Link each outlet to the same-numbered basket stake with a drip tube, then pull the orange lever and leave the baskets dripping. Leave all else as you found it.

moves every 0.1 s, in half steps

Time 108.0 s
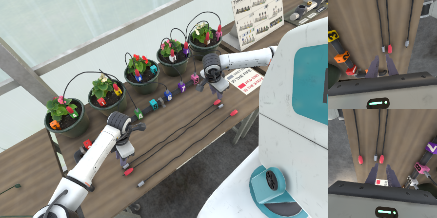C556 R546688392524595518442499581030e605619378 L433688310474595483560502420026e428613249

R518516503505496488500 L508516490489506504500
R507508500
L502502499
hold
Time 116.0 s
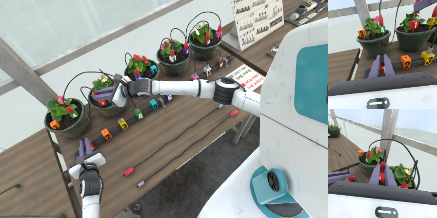C556 R404652374408534518519499598017e541635356 L385685334452533581586500551013e439662207

hold
hold
hold
hold
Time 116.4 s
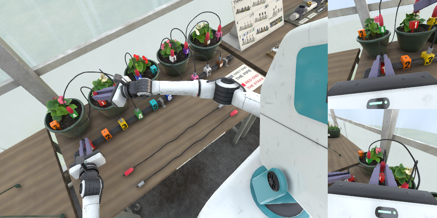C556 R404652374408534518519499598017e541635356 L385685334452533581586500551013e439662207

hold
R498504504
hold
R497502502
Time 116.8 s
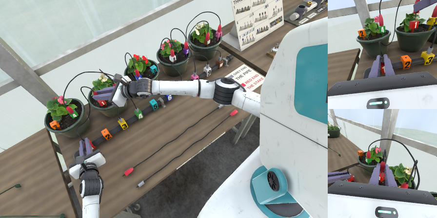C556 R404652375408534518519499598017e541635356 L385685334452533581586500551013e439662207

hold
hold
R499508505
R499514510
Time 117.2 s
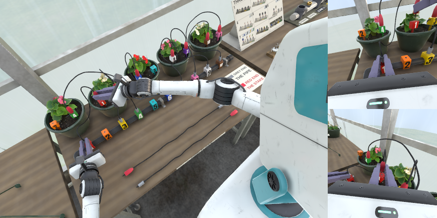C556 R404653375408534518519499598017e540635356 L385685334452533581586500551013e439662207

R500518507
R498516504499500498500
R497514502
R496512500
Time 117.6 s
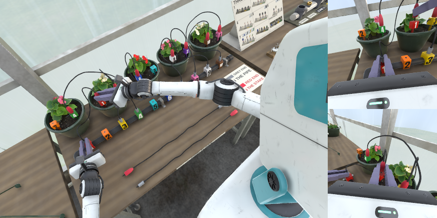C556 R403656376408534518519500598017e540635356 L385685334452533581586500551013e439662207

R497516499e500500500
R500518500
R500518500
hold
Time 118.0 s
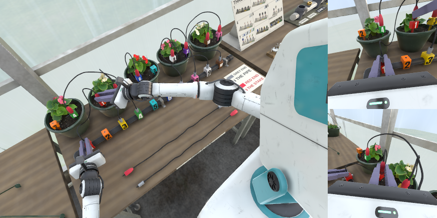C556 R403657376408533518519499598017e540636355 L385685334452533581586500551013e439662207

hold
R502536499 L499538498
R504560500 L501558497e522532506
R504576500 L501574495e530540508
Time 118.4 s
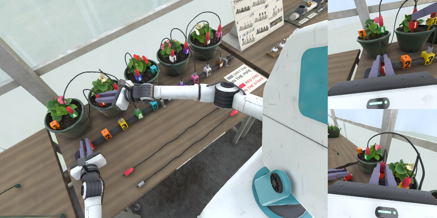C556 R404659376406529518519499598017e541638355 L386686334451529582586500551013e441665207

R504582500495500491500 L501586495e525532506
R504584502 L502580496
R503582505 L502576496
R501562509 L501556497e495496499
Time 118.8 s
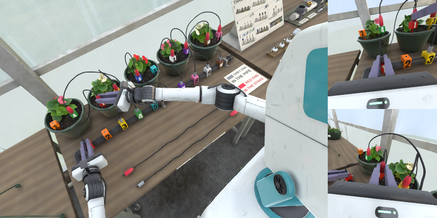C556 R404659375405527518518499598017e541641354 L385686334451526583586500551013e445669208

R498538508 L500534500e492492502
R497520506 L498516501e491494505
R495506503 L499502503e495498507
R497502502 L498498501e499498505
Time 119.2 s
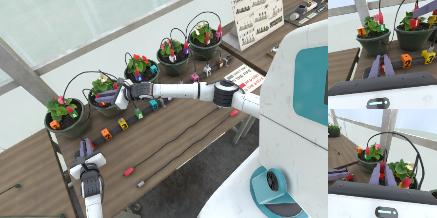C556 R404659376407533518519500598017e541637356 L385686334452533581586500551013e444669209

hold
R499502503
hold
R499502503501500497510 L500498500499500498517
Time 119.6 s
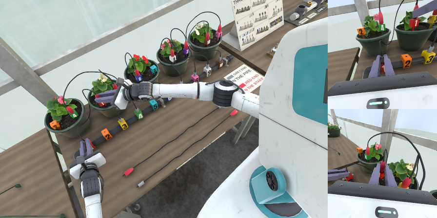C556 R403659376407533518519501598017e540637355 L385686334452534581586500551013e444669209

R499502503501500497509
hold
hold
hold
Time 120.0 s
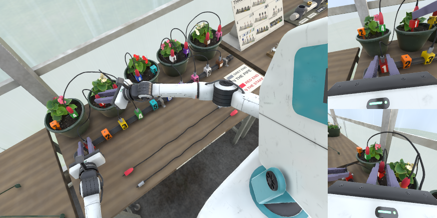C556 R403659376408534518519500598026e540636355 L385686334452535581586499551030e444668209

L500504500
R503498498 L501502497
R518494494 L510496485
R537490492 L520488470
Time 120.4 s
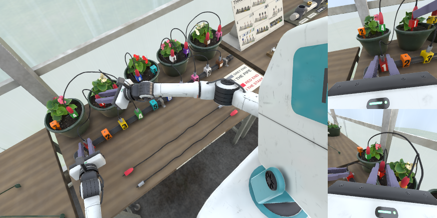C556 R406658375408534518519500598026e542637357 L386685332452535581586499551030e444668208

R554486494500496496500 L520484470494506501500
R566486494502494487500 L518484480486512504500
R579494496504490479500 L521484485478516506500
R587502498507488473500 L528486484471520505500
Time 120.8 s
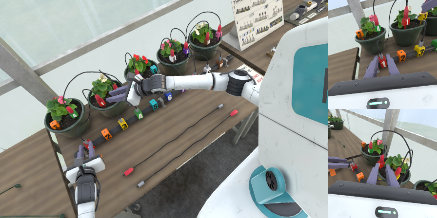C556 R421656374411544514514496599026e554636366 L391682327459543580590508542030e440661201

R592506502508486470500 L531488482468522505500
R593512501507486468500 L533490481469522506500
R594514503505488469500 L536492482469522506500
R594516506505488469500e551460524 L537494483468522505500
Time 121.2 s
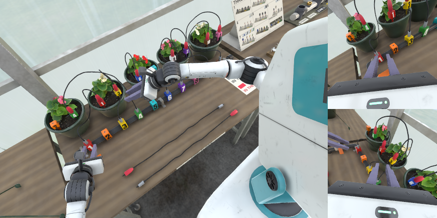C556 R442658375422562510503489599026e567628374 L399679323469560574595521524030e434649200

R594518506506486466500e548464518 L535496484468522505500
R594518506506486466500e543470514 L535496484469522506500
R594518506505486469500 L537496483469522506500
R595518507507488468500 L538498482469522506500
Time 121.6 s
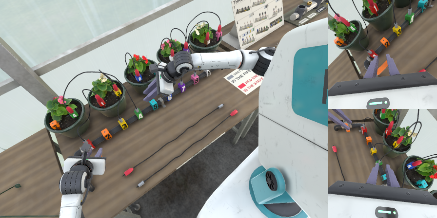C556 R460661376435576506492485599026e577622377 L406679319476573564596528504030e430644203

R596520509507488468500 L536498482469522506500
R595522507505486469500 L536500482468520505500
R593522508505486469500 L537500483468520505500
R594522510507488468500 L537502483469522506500
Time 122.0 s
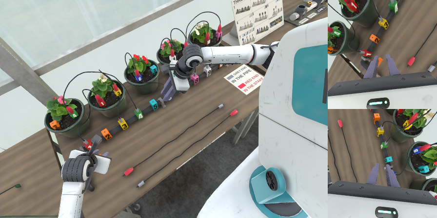C556 R483666378456590506478483596026e586618378 L415678315482587546593531479030e428642211

R596522509507488468500 L536504482469522506500
R594522510507488468500 L536504482469522506500
R594524510505488469500 L534504483468520505500
R594526510505488469500 L534506483468520505500
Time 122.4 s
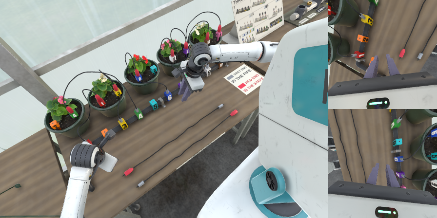C556 R504671380477597507465485592026e593616379 L422679311483595527586527457030e427640221

R592526511507488468500 L536508482469522506500
R591526509507488468500 L536510482469522506500e497478546
R590526512507488468500 L534512483469522506500e495466542
R590528512505488469500 L531512482469520506500e496460544
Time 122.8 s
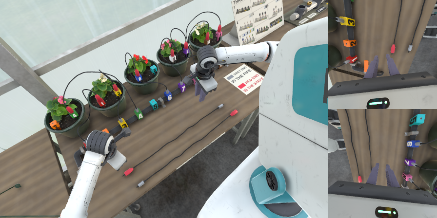C556 R524677382499599511454489588026e599615378 L430681307481598507576519437030e426635230

R589530510506488471500 L529518483469520506500e498462545
R588532511508488470500 L526520485468522505500e501464546
R585536511506490471500 L521522485470520504500e504472542
R575536510505490474500 L518524487473518504500e506476543
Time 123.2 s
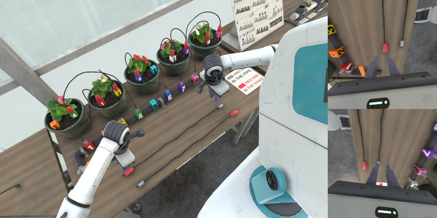C556 R543684385519597517445496583026e605616378 L435686303476596487564506424030e426628240

R557532506506492478500 L513520490480516505500e507480535
R538524506504494484500 L506514494486512504500e506486526
R518514503 L502508496
L502504499497500499500
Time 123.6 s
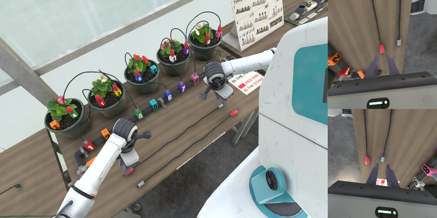C556 R550689386527594520441500581026e606618378 L437689302473594480559500419030e427625245

R502500499499500498500
R500500500 L500500500500500500500
hold
hold
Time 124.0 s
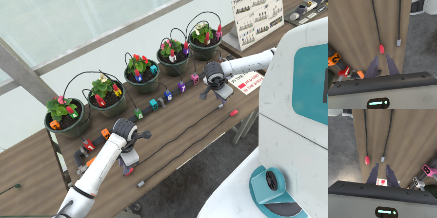C556 R550689386528594520441501581026e606618378 L437689302473594480559500419030e427625246

hold
hold
hold
R501498497
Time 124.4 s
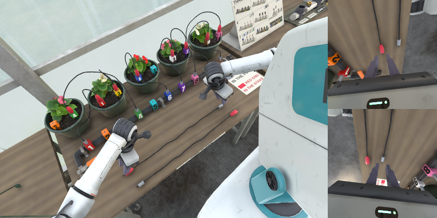C556 R550689385528594520441501581026e606618378 L437689302473594480559500419030e427625246

hold
hold
hold
R502528499501500502500 L500530500e500498500
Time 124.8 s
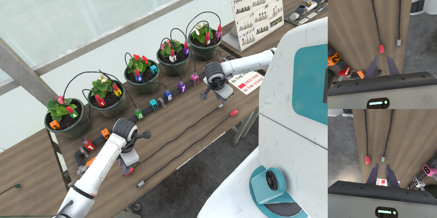C556 R550689385528594520441500581026e606618378 L437689302473594480559500419030e427625246

R501556497 L500556500e501504502
R501562497 L500560500499500503500e503514505
R500552500 L502552499
R500538500 L500538500
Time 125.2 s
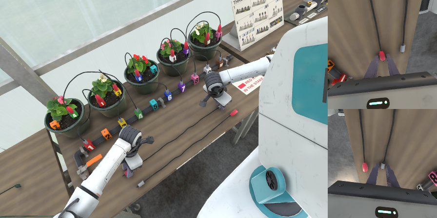C556 R551702385528594520441500581026e605623377 L437702302472594480559500419030e428627247

R500524500 L500524500
R500512500 L500512500
hold
hold
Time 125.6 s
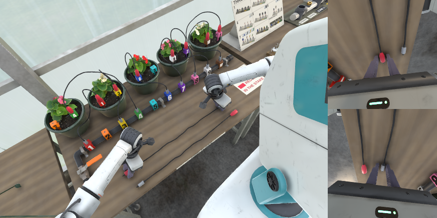C556 R551703385527594520441500581026e605624377 L437703302472594480559500419030e428629247

R500504500500500500474 L501504502499502498470
hold
L501504502502500499500
hold
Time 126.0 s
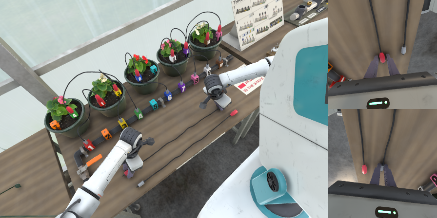C556 R551703384528594520441500581013e605624377 L437704302472594480559500419027e428629247

hold
hold
hold
hold
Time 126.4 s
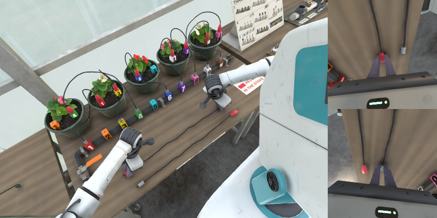C556 R551703385528594520441500581013e605624377 L437704302472594480559500419017e428629247

R487478498497502506500 L496484505506496499500
R474450492495504515500 L493460508515490498500
R456426484494506522500 L486436513525484495500
R437418479492508526500e497468502 L481424516528480493500
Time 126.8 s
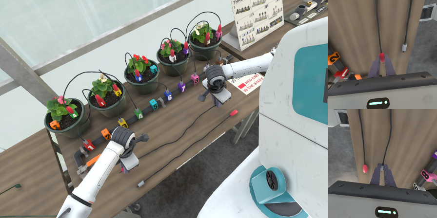C556 R543692382516597516444496583013e607621377 L435693304476597491566509425017e426626241

R421420476490510527500e487470505 L472422519531478494500
R411428475488510528500e476476502 L466426522531478494500
R406436474489508529500 L461426525531478494500
R402440474491508528500 L458428527531478494500
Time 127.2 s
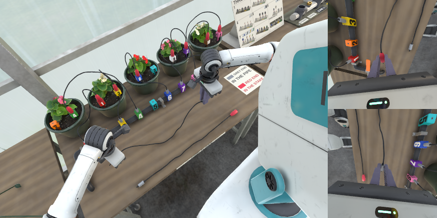C556 R524676377496600508452491587013e602615378 L427677309481598510578521441017e424621230

R398448472491508528500 L454432529531478494500
R394454469489510529500 L451436531531480494500
R392458470489510529500 L445438532532480495500
R392462470492508530500 L443440533532478495500
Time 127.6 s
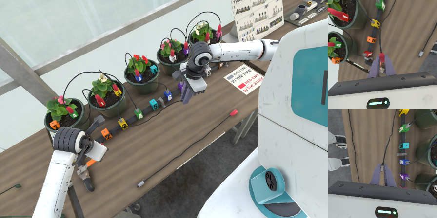C556 R503667371478598502459489591013e591614379 L417664315483595528586528458017e423618224

R390468469492508530500 L440444533531478494500e500492479
R388470470489510529500 L437446535531480494500e500492484
R388474470489510529500 L433450537532480495500e500496488
R388480470492508530500 L433454537532478495500
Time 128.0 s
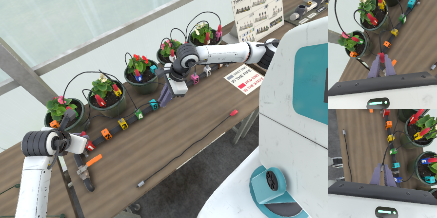C556 R475660364455589497469488594013e580614378 L402651324481585548594531482017e423617220

R388482470492508530500 L431454536532478495500
R385484470490510531500 L428458535532478495500
R385492470490510531500 L425462539532478495500
R386496471492508530500 L424466540532478495500
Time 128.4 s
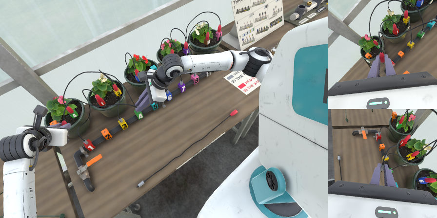C556 R450657357437577495478489597013e567619374 L385642332475573564596528505017e423618221

R389502472492508530500 L424470540532478495500
R389508472492510530500 L423476538532478495500
R389518472492510530500 L421484539532478495500
R392528473490510531500 L421494539532478495500
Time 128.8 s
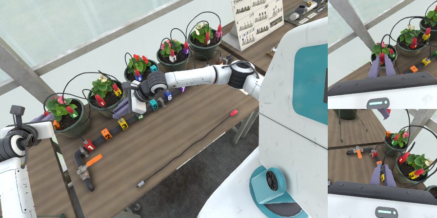C556 R429658351423564494486492599013e554626368 L370637340468560573595520524017e423621226

R400540475490510531500 L426512541532478495500
R409552479492510530500 L434530538532478495500
R425568483493510527500 L453550527530478496500
R445576488492508526500 L477560516527480496500
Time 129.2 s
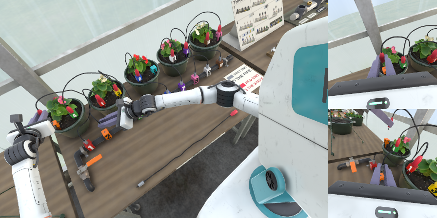C556 R407671346410543497495498600013e543640357 L356645348456542580589507545017e424628231

R469568495494506522500 L498554508523484496500
R488552500497506515500 L505538501517490497500
R498530501 L505520501
R500510500499500503500 L503506501502498499500
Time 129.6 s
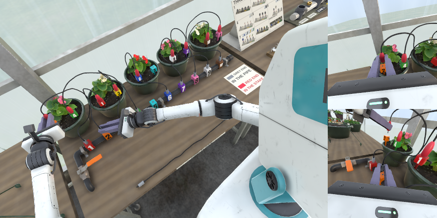C556 R404680345406534498498500600013e542651350 L356652348452534581586500551017e426635228

hold
hold
hold
hold
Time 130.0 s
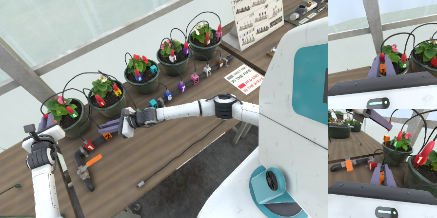C556 R404680346406534498498500600013e542651350 L356652348452534580586500552017e426635229

R502510508502502499500 L495506496
R502518515 L492514493502502499500
R502520511 L493516495
R499514503 L497514499
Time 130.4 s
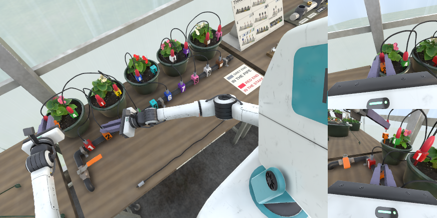C556 R404684348406534499499499600013e543651350 L355655347452534581586499551017e426636228

R498512501 L500512500
R497512499 L499512503
R500516500 L498512501
R502522499 L502516499
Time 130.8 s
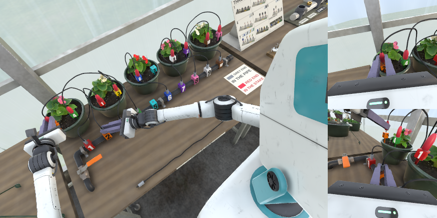C556 R404685347406533499499499600013e542652349 L355656347452533581586500551017e426637229

R503522501
L500516500
hold
hold
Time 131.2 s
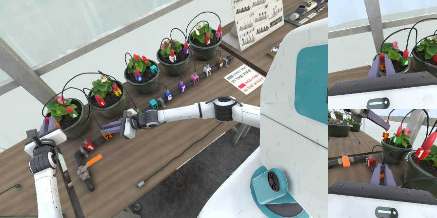C556 R404685347405532499499499600013e542652349 L355657347452532582586500551017e426637228

R503540501 L501540497
R505560501 L502566496e503514498
R508574502 L502576496
R508586502 L504588495
